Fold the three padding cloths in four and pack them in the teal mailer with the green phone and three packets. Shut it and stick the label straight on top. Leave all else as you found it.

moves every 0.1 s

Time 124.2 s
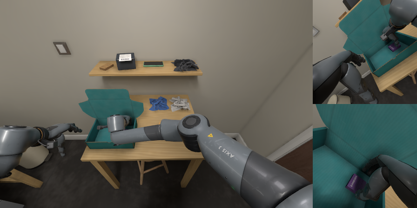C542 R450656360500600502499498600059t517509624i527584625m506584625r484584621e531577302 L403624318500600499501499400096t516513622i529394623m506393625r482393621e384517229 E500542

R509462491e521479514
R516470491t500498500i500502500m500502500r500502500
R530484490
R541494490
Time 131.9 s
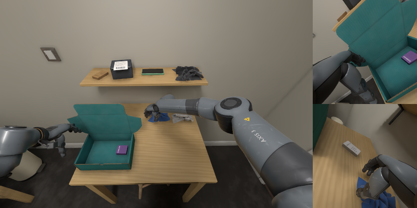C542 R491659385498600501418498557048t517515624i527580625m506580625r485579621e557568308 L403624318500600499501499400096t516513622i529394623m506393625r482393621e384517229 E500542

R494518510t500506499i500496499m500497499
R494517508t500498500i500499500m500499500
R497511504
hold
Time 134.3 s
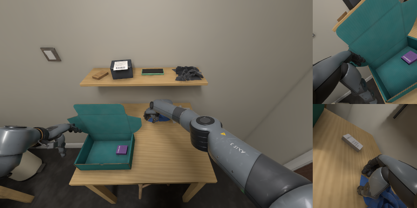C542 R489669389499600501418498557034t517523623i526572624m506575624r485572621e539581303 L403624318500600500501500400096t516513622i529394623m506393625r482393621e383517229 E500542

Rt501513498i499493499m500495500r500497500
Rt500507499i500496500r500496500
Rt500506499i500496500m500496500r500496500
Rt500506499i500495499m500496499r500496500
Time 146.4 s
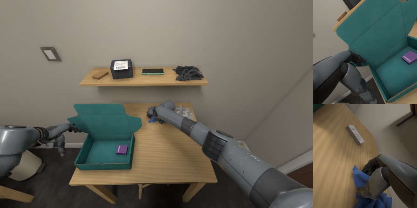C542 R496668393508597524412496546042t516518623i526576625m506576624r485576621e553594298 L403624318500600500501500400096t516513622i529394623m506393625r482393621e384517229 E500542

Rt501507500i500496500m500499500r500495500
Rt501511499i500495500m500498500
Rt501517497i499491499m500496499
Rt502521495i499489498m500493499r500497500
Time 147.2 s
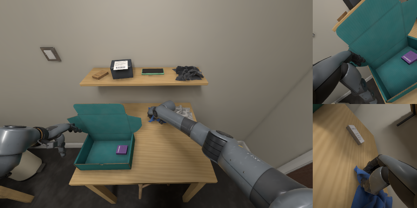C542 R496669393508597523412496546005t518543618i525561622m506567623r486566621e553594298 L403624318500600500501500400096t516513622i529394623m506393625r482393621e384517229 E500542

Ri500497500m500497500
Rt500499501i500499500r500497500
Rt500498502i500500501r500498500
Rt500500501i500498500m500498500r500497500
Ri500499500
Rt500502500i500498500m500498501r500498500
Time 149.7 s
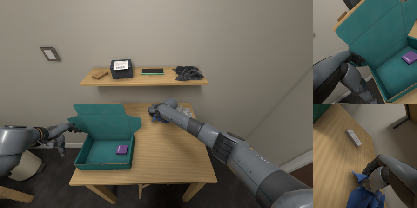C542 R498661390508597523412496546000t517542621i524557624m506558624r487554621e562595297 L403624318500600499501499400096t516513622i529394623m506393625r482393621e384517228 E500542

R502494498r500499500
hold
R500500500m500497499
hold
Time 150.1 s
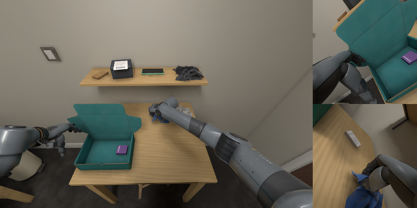C542 R498660390508597523411496546000t516543622i524557624m506558624r487553621e563595296 L403624318500600499501499400096t516513622i529394623m506393625r482393621e384517228 E500542

hold
R506496494500501502500
R513491486500504504500
R518488481500505505500t502508497i499493498
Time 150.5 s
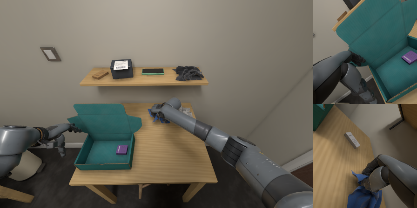C542 R502657386505597523413493550000t516543622i524557624m506558624r487553621e569597294 L403624318500600499501499400096t516513622i529394623m506393625r482393621e384517228 E500542

R519487480500505505500t502511496i499492497m500496499e535507483
R518487481500505505500t503514494i499490496m500495498
R517488481500505505500t503517493i499488495m500494497r500499500
R518488481500505505500t503519491i499487494m500493497
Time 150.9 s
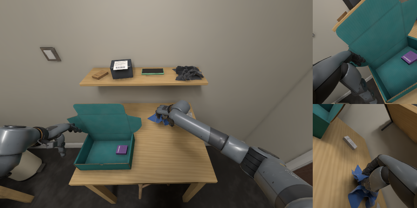C542 R509652378499597523418486556000t516543622i524557624m506557624r487553621e583600286 L403624318500600499501499400096t516513622i529394623m506393625r482393621e384517228 E500542

R518488481500505505500t504522490i499485494
R518487481500505505500m500493497
R518487481500505505500
R518483484501504507500m500492497
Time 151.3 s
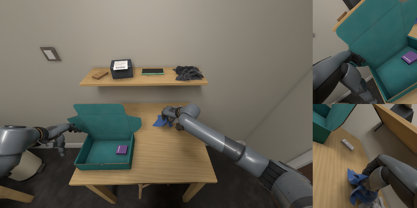C542 R517646369493597524424479562000t516543622i524556624m506557624r487552621e594603276 L403624318500600499501499400096t516513622i529394623m506393625r482393621e384517228 E500542

R518477489502502509500t505522490i499485494r500499500
R519473492502501509500
R519472493502501509500t505523489
R518473493503501510500t504519492i499487495m500493497
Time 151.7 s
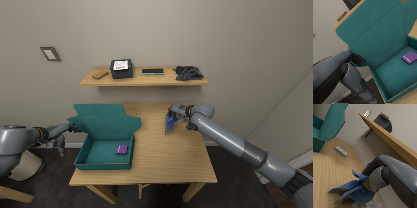C542 R524634366480594528430466562000t516543622i524556625m506557624r487552621e603600268 L403624318500600499501499400096t516513622i529394623m506393625r482393621e384517228 E500542

R518472493503501510500t503516493i499488495m500494497
R519472492503501510500t503513495i499490496m500494498
R518472492503501510500t503508497i499492497m500496498
R514473495503501508500t503510496i499491497m500495498
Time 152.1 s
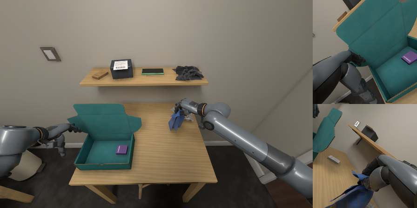C542 R532621363467588533437453562000t516543622i524556625m506557625r487551621e612595260 L403624318500600499501499400096t516513622i529394623m506393625r482393621e384517228 E500542

R507473498504500506500t502509497i499493497m500496498
R503474499504500505500
R503474499504500504500
R503473499504500504500
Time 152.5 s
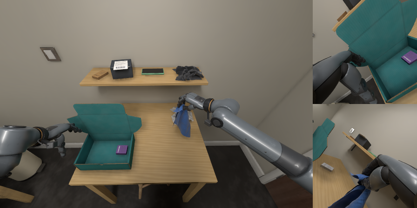C542 R534609362461584538440445559000t516543622i524556624m506557625r487551621e616591257 L403624318500600499501499400096t516513622i529394623m506393625r482393621e384517228 E500542

R503473499505500504500
R503473500505500505500
R503474500504500505500
R503474499504500504500
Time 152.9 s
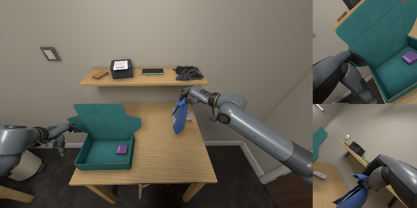C542 R535598363455578544445437555000t516543622i524557624m506557625r487551621e618588255 L403624318500600499501499400096t516513622i529394623m506393625r482393621e384517228 E500542

R502473499505500504500
R502481499504500503500
R501492500501500502500
hold
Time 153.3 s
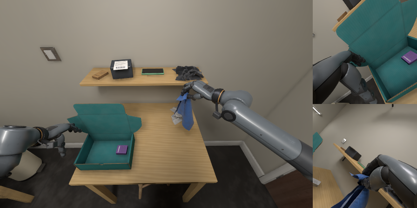C542 R535591363452574547447433552000t516543622i524557624m506557625r487551621e619586255 L403624318500600500501500400096t516513622i529394623m506393625r482393621e384517229 E500542

hold
hold
B494500500
B480500500
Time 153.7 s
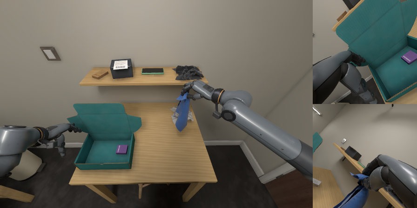C542 R535591362452575546447433553000t516543622i524557624m506557625r487551621e619586254 L403624317500600499501499400096t516513622i529394623m506393625r482393621e384517228 E500542

R500499497 B465500500
B455500500
B453500500
B459500500
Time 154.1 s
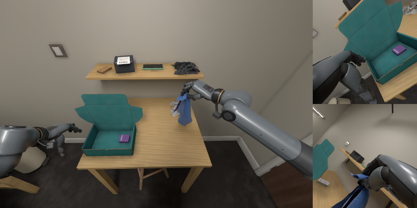C542 R535591363452574547447433552000t516543622i524557624m506557625r487551621e619586259 L403623318500600500501500400096t516513622i529394623m506393625r482393621e384517233 E500542

B472500500
hold
hold
hold
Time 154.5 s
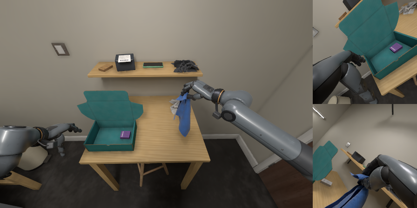C542 R535591363452574547447433552000t516543622i524557624m506557625r487551621e619586255 L403623318500600500501500400096t516513622i529394623m506393625r482393621e384517229 E500542

hold
hold
hold
hold
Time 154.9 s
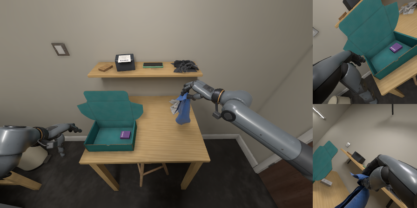C542 R535591363452574547447433552000t516543622i524557624m506557625r487551621e619586255 L403623318500600500501500400096t516513622i529394623m506393625r482393621e384517229 E500542

hold
hold
hold
hold
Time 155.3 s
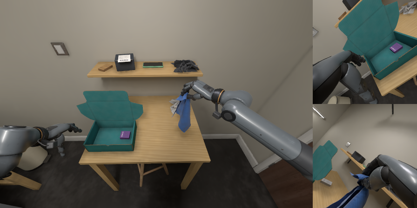C542 R535591363452574547447433552000t516543622i524557624m506557625r487551621e619586255 L403624318500600499501499400096t516513622i529394623m506393625r482393621e384517228 E500542

hold
hold
hold
hold
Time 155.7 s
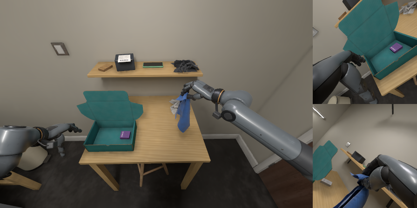C542 R535591362452574547447433552000t516543622i524557624m506557625r487551621e619586254 L403624318500600499501499400096t516513622i529394623m506393625r482393621e384517228 E500542

hold
hold
hold
hold
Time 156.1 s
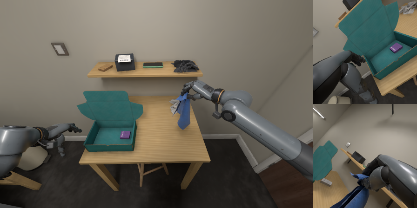C542 R535591363452574547447433552000t516543622i524557624m506557625r487551621e619586255 L403624318500600499501499400096t516513622i529394623m506393625r482393621e384517228 E500542

hold
hold
hold
hold
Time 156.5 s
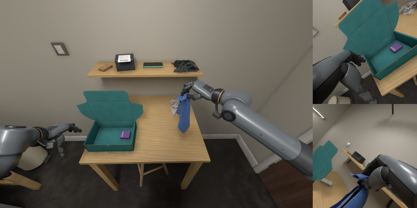C542 R535591363452574547447433552000t516543622i524557624m506557625r487551621e619586255 L403624318500600499501499400096t516513622i529394623m506393625r482393621e384517228 E500542

hold
hold
hold
hold
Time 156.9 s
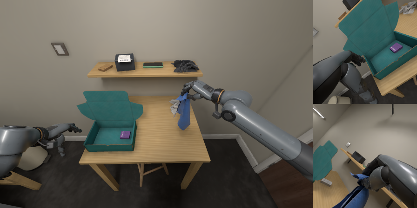C542 R535591363452574547447433552000t516543622i524557624m506557625r487551621e619586255 L403624318500600499501499400096t516513622i529394623m506393625r482393621e384517228 E500542

hold
hold
hold
hold
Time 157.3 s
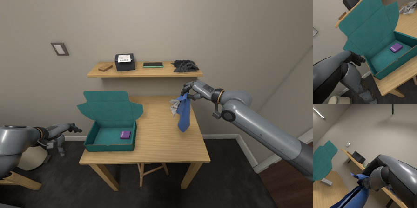C542 R535591363452574547447433552000t516543622i524557624m506557625r487551621e619586255 L403624318500600499501499400096t516513622i529394623m506393625r482393621e384517228 E500542

hold
hold
hold
hold
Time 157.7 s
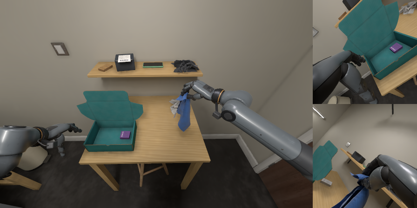C542 R535591363452574547447433552000t516543622i524557624m506557625r487551621e619586255 L403624318500600499501499400096t516513622i529394623m506393625r482393621e384517228 E500542

hold
hold
hold
hold
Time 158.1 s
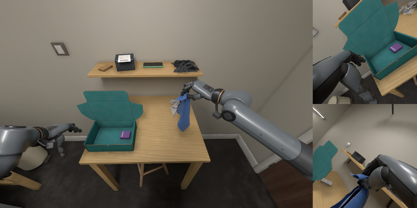C542 R535591363452574547447433552000t516543622i524557624m506557625r487551621e619586255 L403624318500600499501499400096t516513622i529394623m506393625r482393621e384517228 E500542

hold
hold
hold
hold
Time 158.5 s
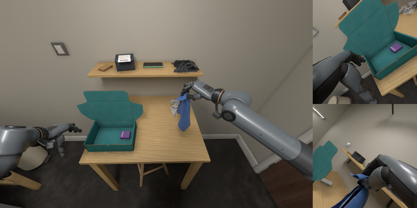C542 R535591363452574547447433552000t516543622i524557624m506557625r487551621e619586255 L403624318500600499501499400096t516513622i529394623m506393625r482393621e384517228 E500542

hold
hold
hold
hold
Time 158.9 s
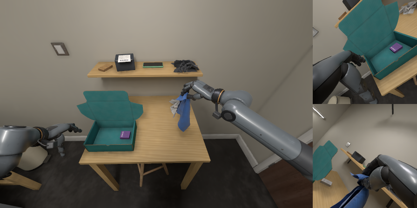C542 R535591363452574547447433552000t516543622i524557624m506557625r487551621e619586255 L403624318500600499501499400096t516513622i529394623m506393625r482393621e384517228 E500542

hold
hold
hold
hold
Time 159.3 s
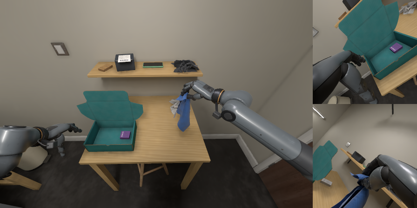C542 R535591363452574547447433552000t516543622i524557624m506557625r487551621e619586255 L403624318500600499501499400096t516513622i529394623m506393625r482393621e384517228 E500542

hold
hold
hold
R500500500500502500500 L512499504501499496500t500498501i500502501m500502500r500503500
R500499500500505500500 L524499509501498492500t500492502i499507501m500508500r501508500
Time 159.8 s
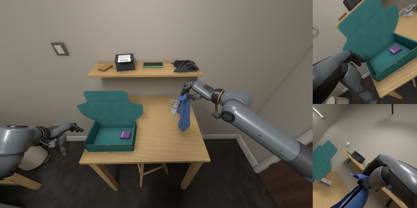C542 R535591363453574548448433553000t516543622i524557624m506557625r487551621e619587254 L406623319504600500502500400096t516512622i529395624m506395625r482395621e383517229 E500542

R499499500500506500500 L529499511501498491500t500489502i499511501m500512500r501512500
R499500500500506500500 L529499510501498491500t500489501i499511500m500512500r501512500
R500499500500506500500 L529498510502498491500t500488500i499512500m500512500r501512500
R500499499500506500500 L529498510502498491500t500490500i499512500m500512500r501512500
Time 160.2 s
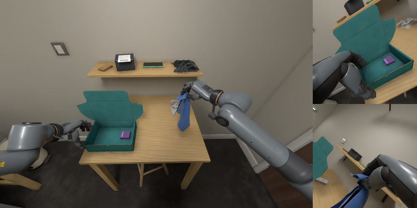C542 R535591363457575551453433558000t516543622i524557624m506557625r487551621e614596253 L418623323516599502505501400075t517499624i528408625m506408625r483409621e380523232 E500542

R500499499500506500500 L529499510501497491500t500489500i499511500m500511500r501510500
R500499500500506500500 L529499510501497491500t500495500i499505500m500505500r500505500
R499499500500505500500 L529499511502498491500t500496500i500503500m500503500r500503500
R499499500500505500500 L529499511502498491500t500497500
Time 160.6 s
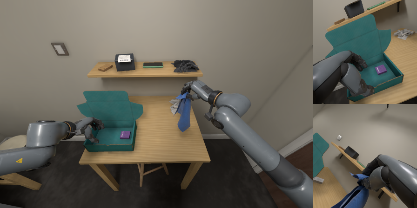C542 R535590363462574555458433561000t516543622i524557624m506557625r487551621e609603252 L431622328529596505509502400056t517490624i527418625m506418625r484418621e376532236 E500542

R500500500500506500500 L528499510501498491500t500497500i500503500m500502500
R500499500501506500500 L528499510501498491500t500499500i500501500m500501500
R499499500500506500500 L529499510502498491500t500497500i500502500m500502500
R499500500500506500500 L529499510502497491500t500499500i500499500m500500499
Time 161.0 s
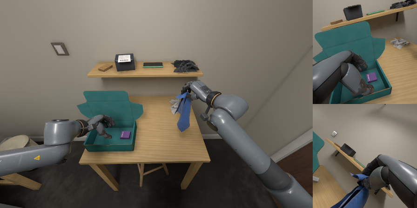C542 R535590363468574558464433565000t516543622i524556624m506557625r487551621e603609252 L446622333543590508513503401051t517487624i527420625m506420625r484419621e374542241 E500542

R499499500500506500500 L528499510501497491500m500499500
R500499500500505500500 L528499510501498491500t500501500m500499500
R500499500500505500500 L529500510502498491500
R499499500500506500500 L530500510502498491500
